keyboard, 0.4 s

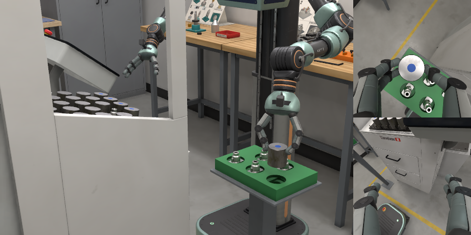R -168 527 2007, -26 57 -78, -91 12 39, 126, tips 0 -75 146, 12 74 147, -12 74 147. L 251 513 1147, -15 91 -38, -93 0 36, 42, tips 0 30 145, 12 -30 146, -12 -30 146. Base. Camera 620, -1 35 94, 100 3 0

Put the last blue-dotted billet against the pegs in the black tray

L> a26 r8 w26 k1 e8 x15
